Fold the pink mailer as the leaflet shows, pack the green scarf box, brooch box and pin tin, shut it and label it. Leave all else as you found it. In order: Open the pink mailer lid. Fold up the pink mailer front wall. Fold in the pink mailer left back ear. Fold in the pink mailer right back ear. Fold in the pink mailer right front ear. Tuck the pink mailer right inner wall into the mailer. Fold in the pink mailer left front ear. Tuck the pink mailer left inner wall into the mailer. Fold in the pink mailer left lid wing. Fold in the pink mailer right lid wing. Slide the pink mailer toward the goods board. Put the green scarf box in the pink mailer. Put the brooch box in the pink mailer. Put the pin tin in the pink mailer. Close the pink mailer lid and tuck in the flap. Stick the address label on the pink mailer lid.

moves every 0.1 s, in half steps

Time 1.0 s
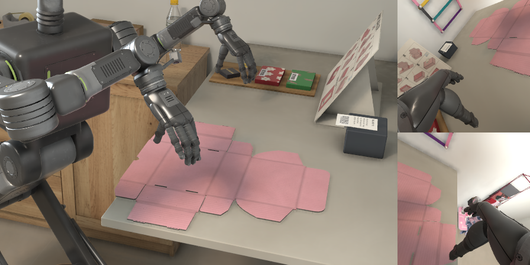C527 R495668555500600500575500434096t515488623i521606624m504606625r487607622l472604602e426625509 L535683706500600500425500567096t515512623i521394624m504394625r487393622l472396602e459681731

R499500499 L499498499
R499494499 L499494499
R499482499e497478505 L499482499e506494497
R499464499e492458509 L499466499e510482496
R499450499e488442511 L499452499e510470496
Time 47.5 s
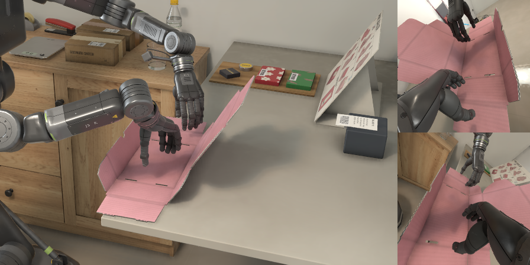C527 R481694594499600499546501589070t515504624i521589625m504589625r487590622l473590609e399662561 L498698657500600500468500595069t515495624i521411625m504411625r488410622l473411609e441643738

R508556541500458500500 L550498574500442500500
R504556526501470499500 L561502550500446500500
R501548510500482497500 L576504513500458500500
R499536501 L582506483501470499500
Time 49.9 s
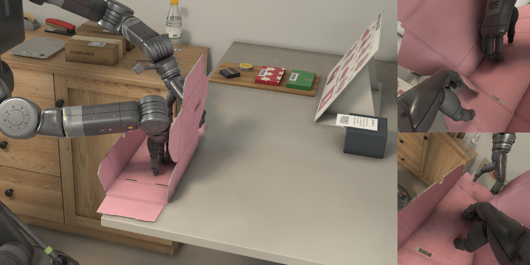C527 R483706602501600500524500597058t515513624i521586625m504585625r487590622l472592608e405660569 L496698646501600499421501561069t515495624i520411626m504412626r488410622l473411609e441649731

Rt500497500 L483502424495468491500i502500500m500498500e505532439
Rt500496500i500501500 L498508426493466490500m500499500e504532432
Rt500495500 L511516431494464487500
Rt500494501m500502501 L524524443495470488500
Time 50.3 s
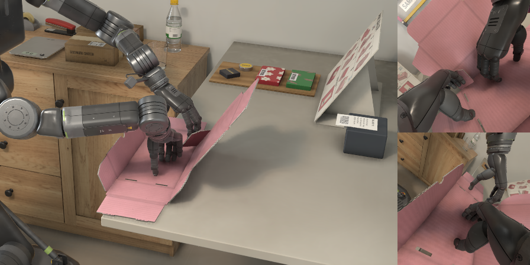C527 R483706602501600500524500597059t515513624i522587625m504586625r487590622l472592608e405660569 L495699632508600496409509541069t515495624i522412626m504410625r488410622l473410609e442655719

Ri499501501 L533528459498480491500
Rt500494501 L531522478499490496500i500498500
Rt500493500i499502500
Li500496500
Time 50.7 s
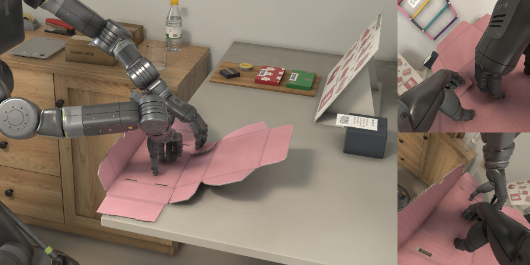C527 R483706602501600500524500597059t515513624i521586626m504587625r487590622l472592608e405660569 L500703627513599495406514532069t515495624i521413626m504410625r488410622l473410609e442658711

Li500496499
hold
Rm500503500 L500498500t500496500i500501500m500504500r500503500l499503500
L487482506t500490500i500509500m500509500r500509500l499508500
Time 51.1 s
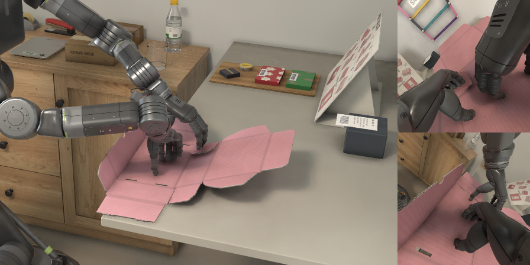C527 R483706602501600500524500597059t515512624i521586625m504586625r487590622l472592608e405660569 L500703627513599495406514532070t515495624i521410625m504411625r488411622l473411609e442658711

L477460513500504500500t500488500i500513500m500512500r499511500l500510500
L478436520503518503500t500488500i500512500m500512500r499511500l500507499
L489422521504534507500t500490500i500512500m500512500r500512500l500508499e523448549
L500420518505548509500t500491500i500510500m500505500r500507500l500504500
